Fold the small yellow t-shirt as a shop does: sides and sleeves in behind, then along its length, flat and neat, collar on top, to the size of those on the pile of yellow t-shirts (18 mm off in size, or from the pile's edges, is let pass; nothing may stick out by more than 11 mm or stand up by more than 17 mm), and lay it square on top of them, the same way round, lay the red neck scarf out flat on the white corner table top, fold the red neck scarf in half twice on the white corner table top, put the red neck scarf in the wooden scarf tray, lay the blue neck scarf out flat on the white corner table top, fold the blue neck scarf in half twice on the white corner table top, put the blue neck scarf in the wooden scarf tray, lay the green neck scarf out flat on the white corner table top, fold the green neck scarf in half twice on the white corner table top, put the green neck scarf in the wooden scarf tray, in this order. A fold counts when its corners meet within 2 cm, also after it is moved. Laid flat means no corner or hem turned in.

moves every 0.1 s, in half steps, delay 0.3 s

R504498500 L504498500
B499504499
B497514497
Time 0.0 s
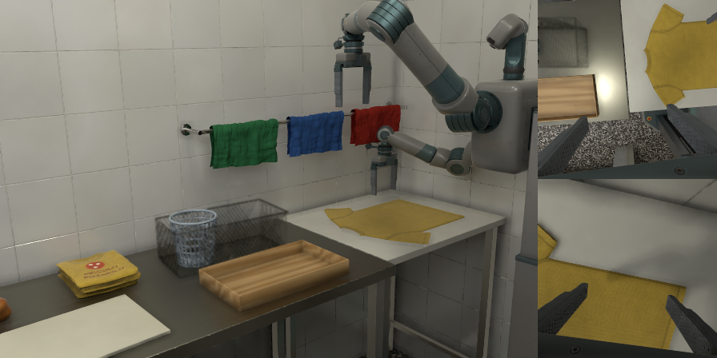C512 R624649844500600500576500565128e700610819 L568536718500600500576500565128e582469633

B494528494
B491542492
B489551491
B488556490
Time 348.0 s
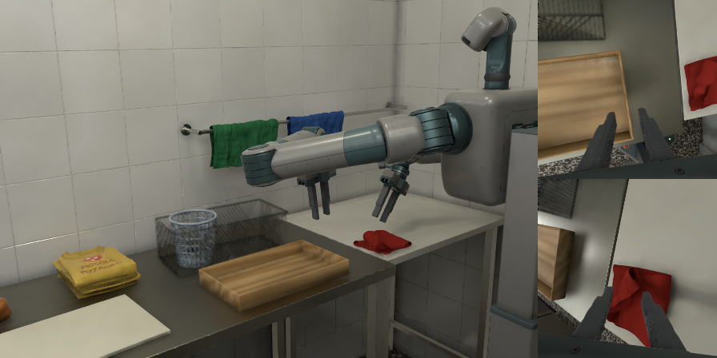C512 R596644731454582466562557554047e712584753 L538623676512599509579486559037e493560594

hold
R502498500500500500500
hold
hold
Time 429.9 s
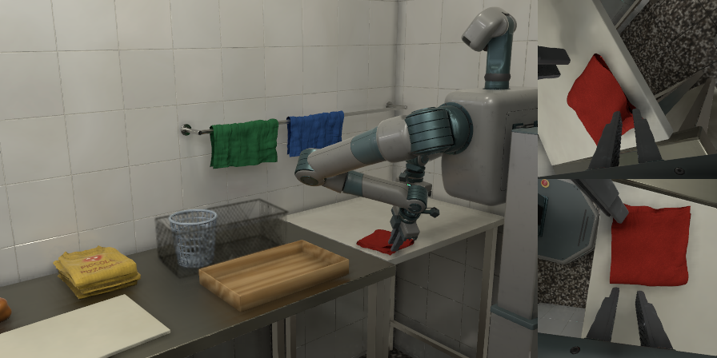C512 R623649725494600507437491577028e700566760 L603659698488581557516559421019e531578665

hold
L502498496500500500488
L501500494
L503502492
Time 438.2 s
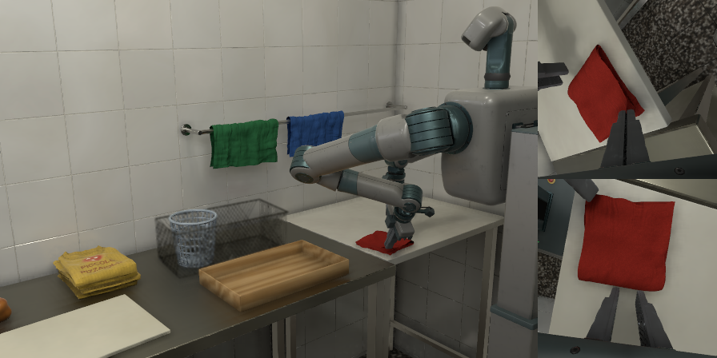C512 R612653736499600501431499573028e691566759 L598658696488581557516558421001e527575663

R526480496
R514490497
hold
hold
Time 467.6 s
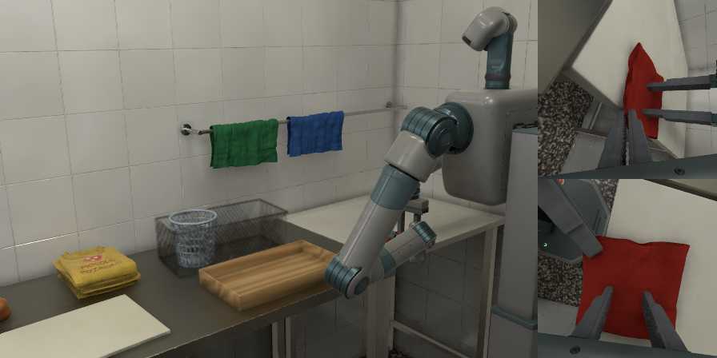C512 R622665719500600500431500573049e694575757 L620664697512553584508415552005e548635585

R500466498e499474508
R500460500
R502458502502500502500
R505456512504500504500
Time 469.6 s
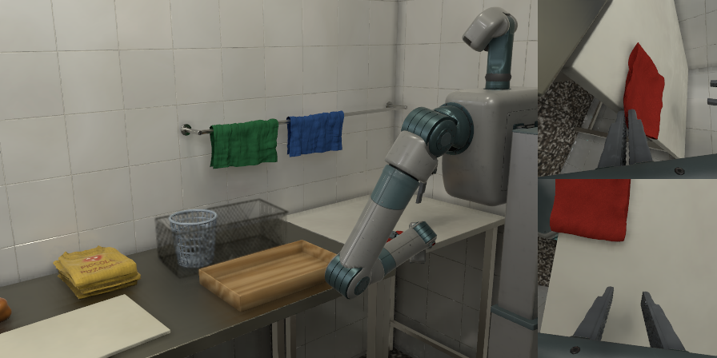C512 R635635762488599512432483572045e726551759 L620664697512553584508415552005e548635585

hold
hold
hold
R498498496
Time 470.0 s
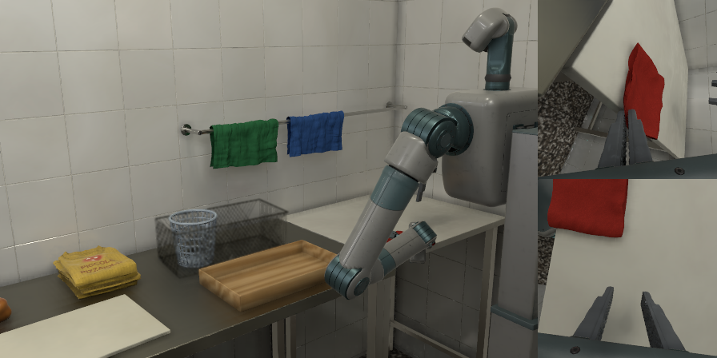C512 R635635763488598513432483572045e726550759 L620664697512553584508415552005e548636585

hold
hold
R500498496
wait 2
L500494500498500500500
L502488502496500500500
L502480506494500501500e492492529
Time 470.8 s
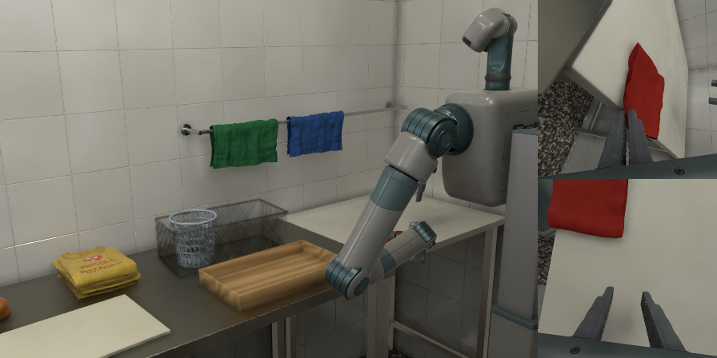C512 R635635763488598513432483572045e726550759 L620664697512553584508415552005e548636585

L503474508494500501500
L501470508492500501500
L501468510492500501500
L499462512490502501500
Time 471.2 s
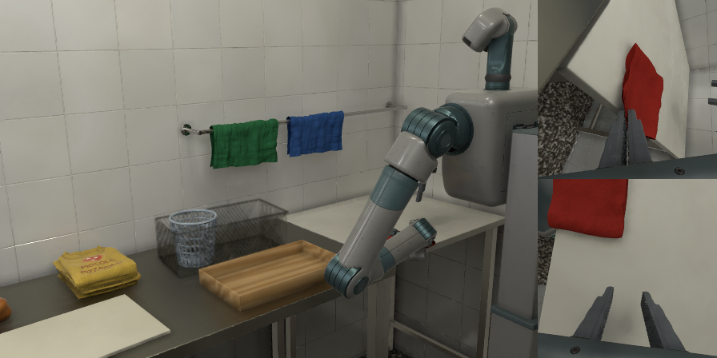C512 R635635763488598513432483572045e726550759 L620662698512555583508416554004e548636587

L499460512490502503500
L497456514490500503500e493494561
L495452514488500503500
L489450517488500501500
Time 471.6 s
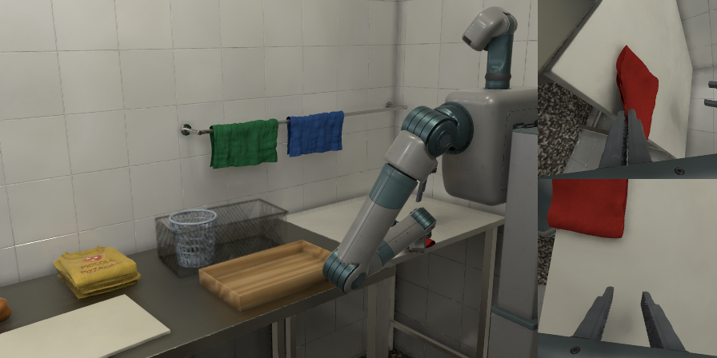C512 R635635763488598513432483572045e726550759 L620657700512559580508419558004e547635593

L487444517486500501500
L483440517484502503500
L482434520484502503500e488472593
L478430524482502503500e484464602
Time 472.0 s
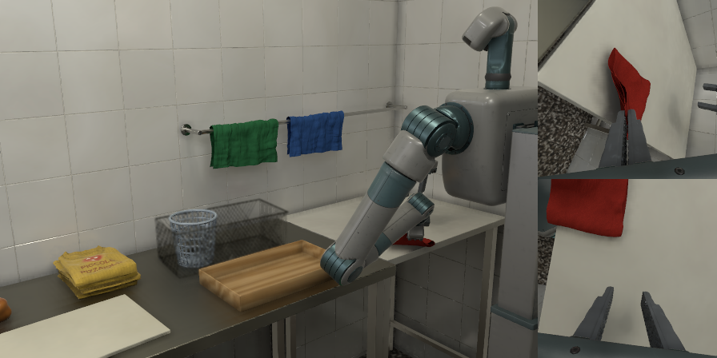C512 R635635763488598513432483572045e726550759 L619650703512564576509423563004e546634603

L474426528482502503500e483456606
L472422530480502504500e485450608
L471420533480502504500e485444606
L469420533480502504500e487440603
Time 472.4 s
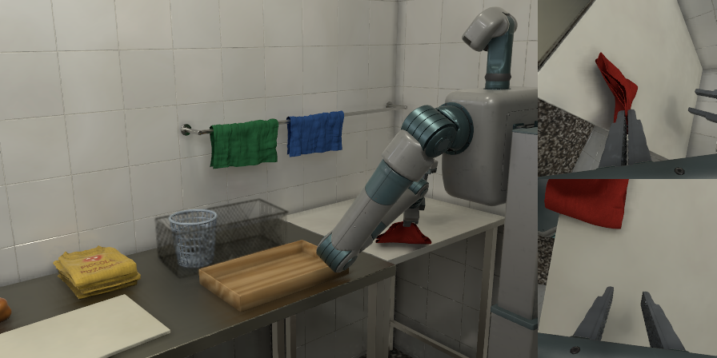C512 R635635763488598513432483572045e726550759 L616640707511571570511429570004e545630616

L467422533480502504500e486436598
L467424533482504503500e477428590
L464426529484504503500e457406582
L454426522486504503500e427386564
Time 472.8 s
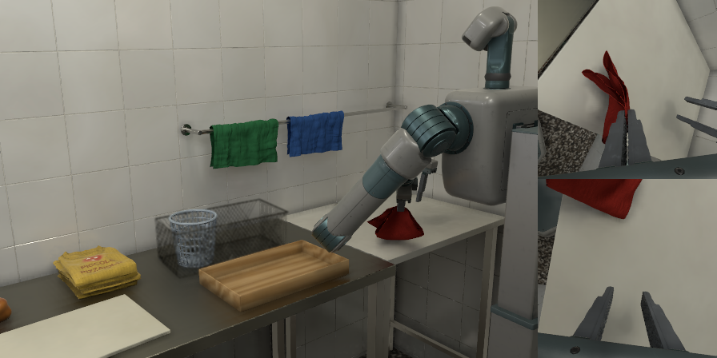C512 R635635763488598513432483572045e726550759 L612629712511577563513437576004e543622633

L439426513e413380539
L422426503492502501500e399374511
L411426491492504501500e400388484
L400430482492504501500e409406464
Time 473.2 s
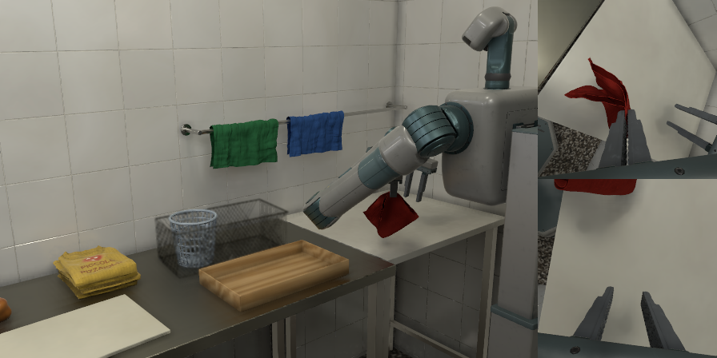C512 R635635763488598513432483572045e726550759 L605616718510584554516445582004e537608647

L395436473492504501500
L393446467492504501500
L394456461492504503500
L402470458
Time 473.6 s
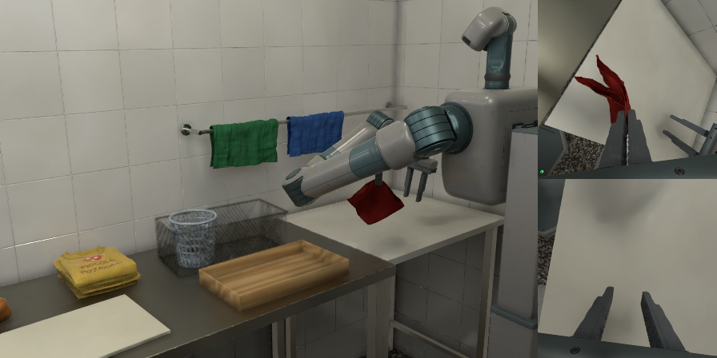C512 R635635763488598513432483572045e726550759 L591604717511586550518449584004e521589647

L408484456494502502500
L416494453
L418498453496502500500
L420498451496502500500
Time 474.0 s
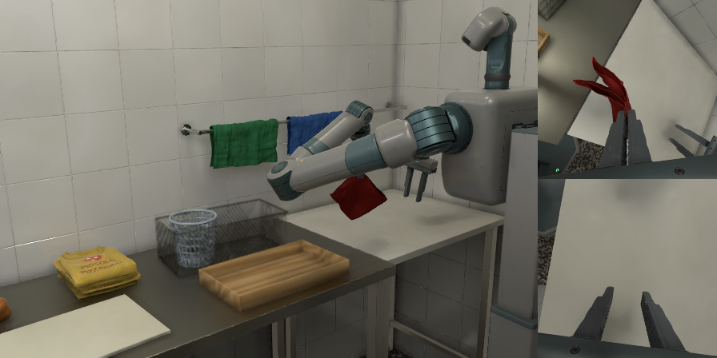C512 R635635763488598513432483572045e726550759 L574598711511588547520452585004e510581636

L420498451
L422498450496502502500
L422500450
L424500450
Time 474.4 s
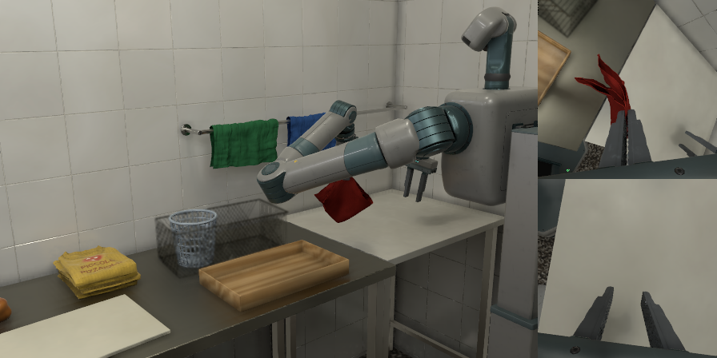C512 R635635763488598513432483572045e726550759 L562598705511589545521454586004e503579622

L424500450498500500500
L427500448496502500500
L430498450
L432500450
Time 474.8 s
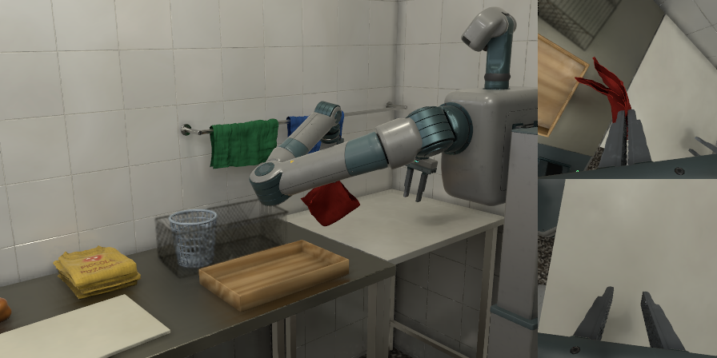C512 R635635763488598513432483572045e726550759 L548598696511590543522456587004e498576606

L434500451498500502500
L436500451498500502500
L440500453
L442500455498502500500
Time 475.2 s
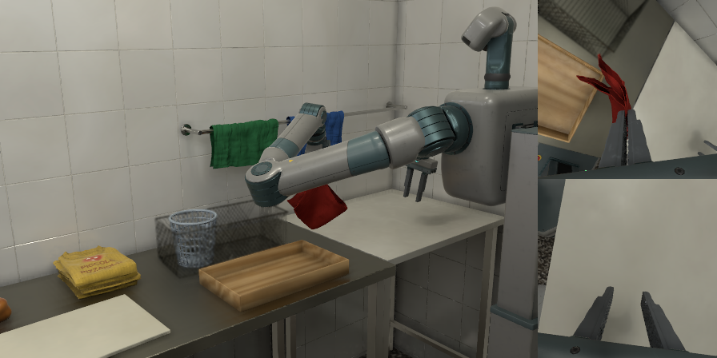C512 R635635763488598513432483572045e726550759 L538598689512590542523457587004e496572592

L446500458496502500500
L450500460
L455500464
L461500465
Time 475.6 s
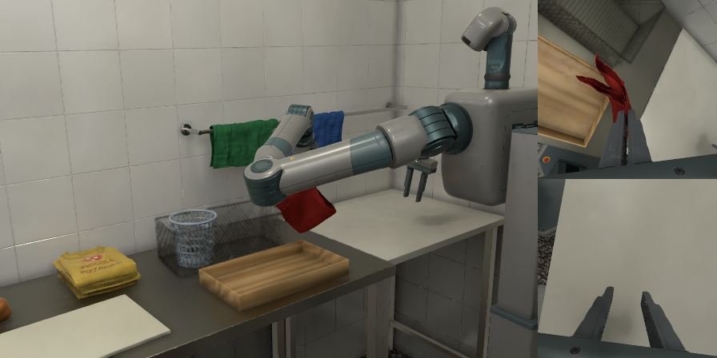C512 R635634763488598513432483572045e726550759 L526598681511591541524458587004e495568579

L465500469
L476498478
hold
hold
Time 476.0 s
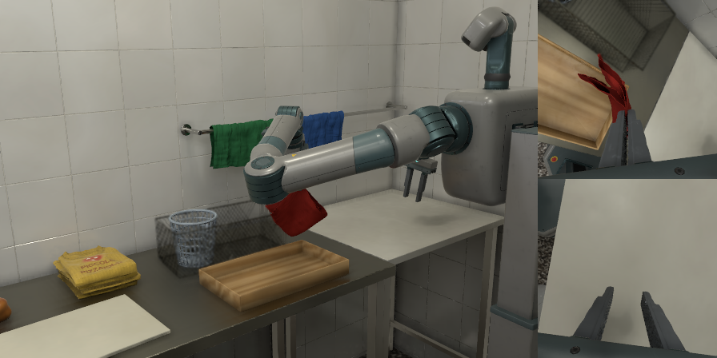C512 R635635763488598513432483572045e726550759 L519599675512591540524459588004e496564570

hold
hold
hold
hold
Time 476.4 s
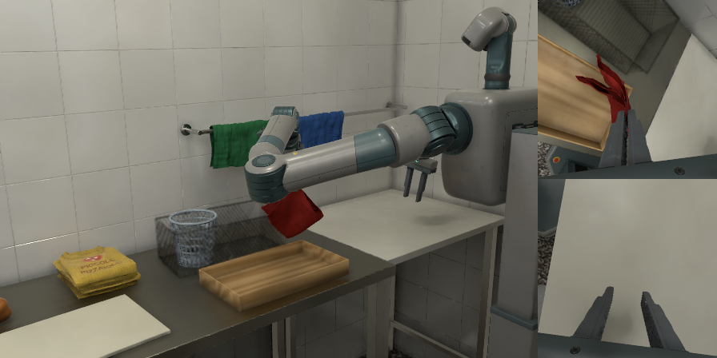C512 R635634763488598513432483572045e726550759 L516599674511591540524459588004e496563567

hold
L502498498
hold
hold
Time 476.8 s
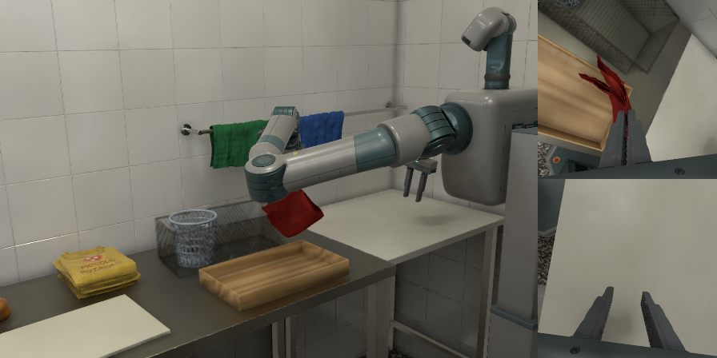C512 R635635763488598513432483572045e726550759 L516599674511591539524459588004e496563567

hold
hold
hold
hold
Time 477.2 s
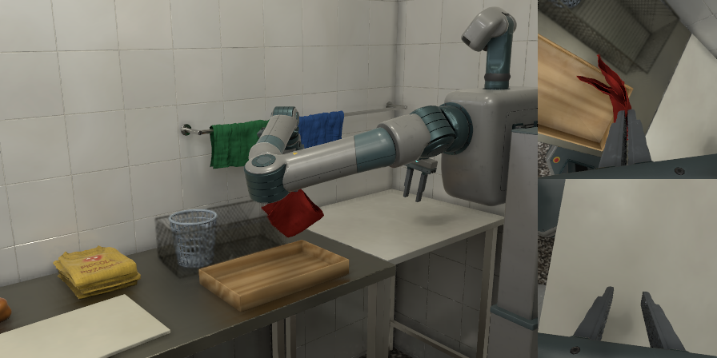C512 R635635763488598513432483572045e726550759 L516599674511591539524459588004e496563567

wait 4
L508510501
L512522505
L517536509
L519544510
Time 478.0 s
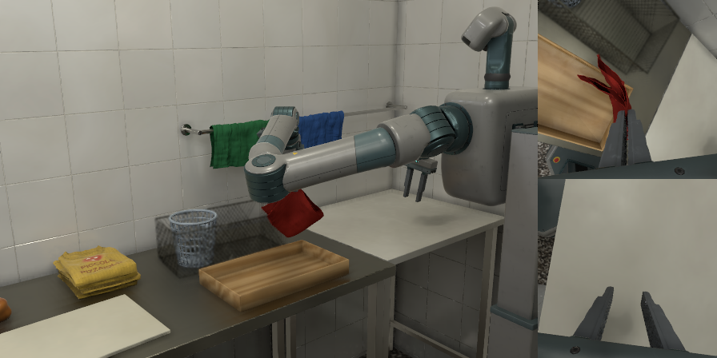C512 R635635763488598513432483572045e726550759 L516599674511591539524459588004e496563567

L519552506
L520558502
L518562498
L518564495
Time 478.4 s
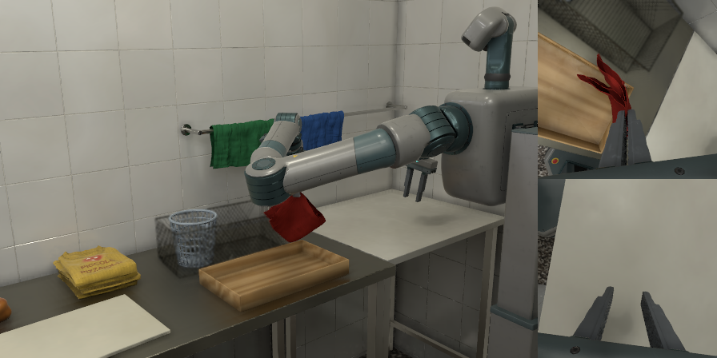C512 R635635763488598513432483572045e726550759 L518605675511591539524459588004e497565567

L515564491
L511564483504500500500
L506562471506500499500
L498562458508500499500
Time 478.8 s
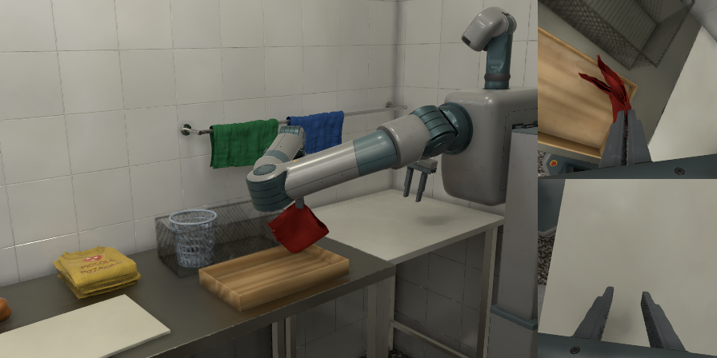C512 R635634763488598513432483572045e726550759 L521615675511591539524459588004e498569566

L493558446508500499500
L491556441510500497500
L491554443510500497500
L492552447512500497500
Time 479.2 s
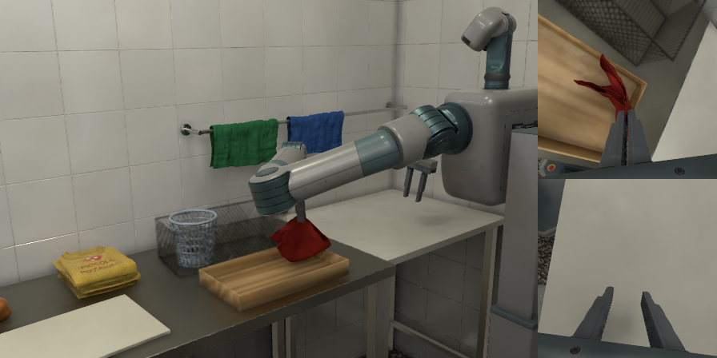C512 R635635763488598513432483572045e726550759 L522624672512590542524457587004e500569560

L492548453512500497500
L490546455510500497500
L491540459510500497500
L493536460508500497500
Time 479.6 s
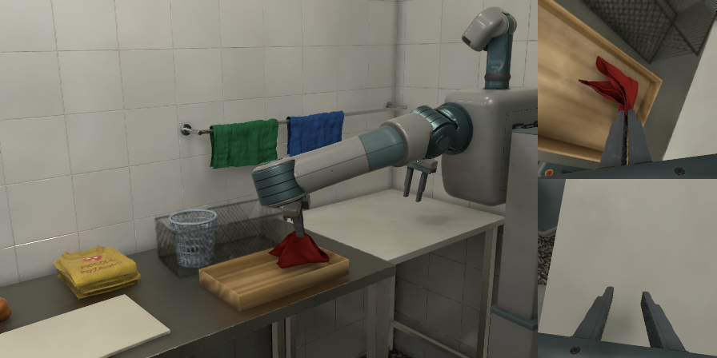C512 R635634763488598513432483572045e726550759 L520634663513588547523452584004e502561548

L495530466508500497500
L496526472506500499500
L497516482504500500500
L499508490
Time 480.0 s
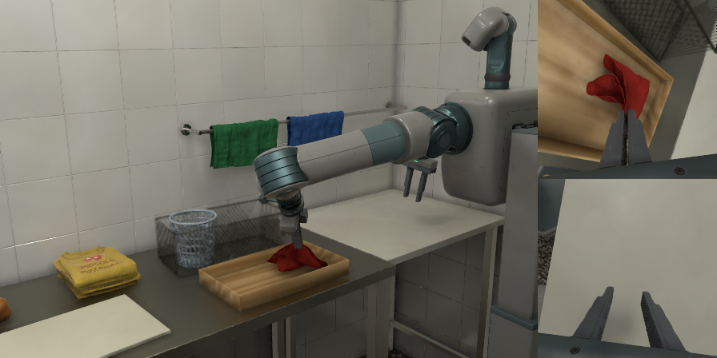C512 R635634763488598513432483572045e726550759 L518641656515584551522446581004e504553542

hold
hold
hold
L497498492500502500500
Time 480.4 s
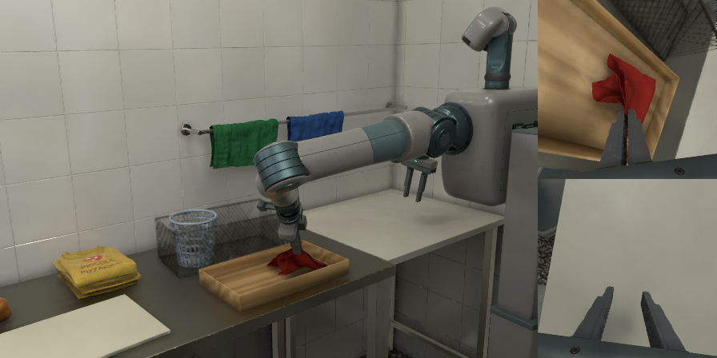C512 R635634763488598513432483572045e726550759 L517644653515583554522444580004e504550540

L493500487502504500500
L486500479502506500500
L482502473502508500500
L477502470504508500500
L473502466504510500500
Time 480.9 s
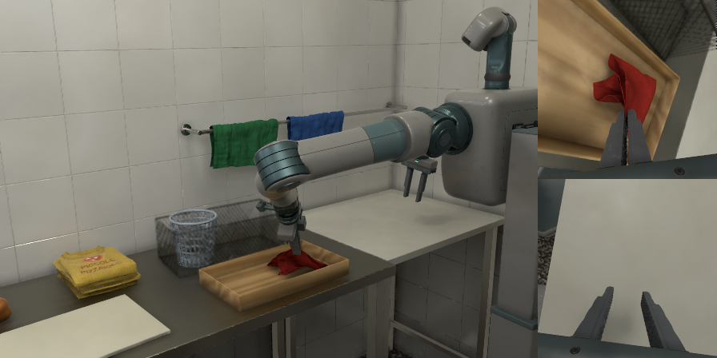C512 R635635763488598513432483572045e726550759 L517644652516583554522444580004e504549540

L469502462504510500500
L467502463504512500500
L463502463504510500500
L459502465504510500500
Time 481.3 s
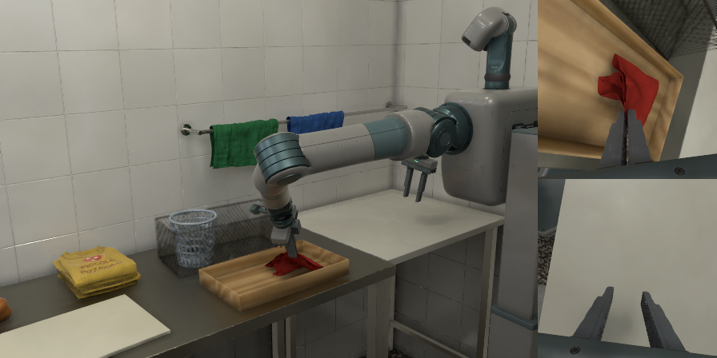C512 R635634763488598513432483572045e726550759 L513645647519582554526442578004e505545538

L459502465504508500500
L459502465502508500500
L461502467502508500500
L463504469502508500500
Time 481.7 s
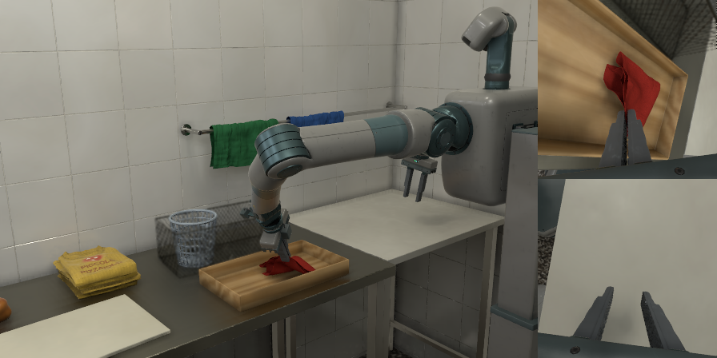C512 R635634763488598513432483572045e726550759 L507646642522581555530441575004e505540537

L468504473502506498500
L468504475502506500500
L472502480502506500500
L479502484
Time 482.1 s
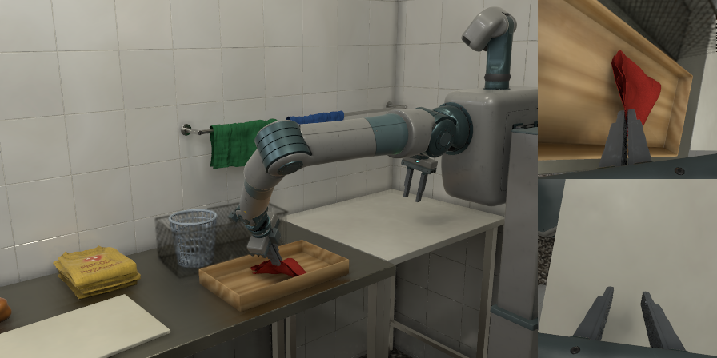C512 R635634763488598513432483572045e726550759 L500647636525580555533440573004e505539537

L487500489
hold
hold
L502496498500500500500
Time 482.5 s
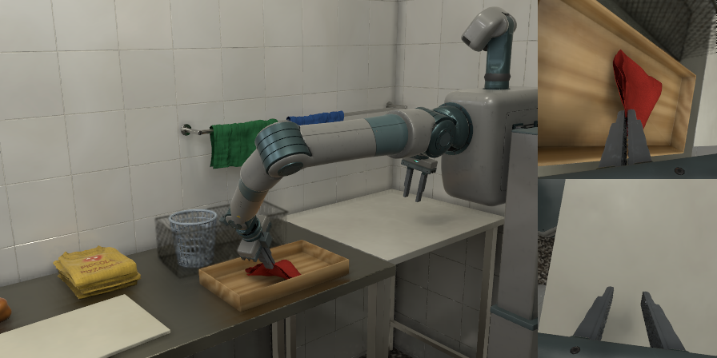C512 R635634763488598513432483572045e726550759 L495648633527579555535439571004e505540537

hold
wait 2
L500502496
L498506494
L493510491
